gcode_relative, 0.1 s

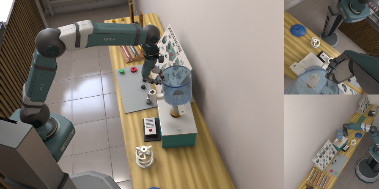R 379 -442 1175, 24 -56 -79, -30 73 -61, 2, tips 15 37 124, 23 53 125, 6 55 125. Base. Camera -386 -654 1954, 63 25 -74, 31 -95 -6

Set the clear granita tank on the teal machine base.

G91 G1 X0.1 Y0.3 Z-3.9 A0.0 B0.1 C0.2 S0.0
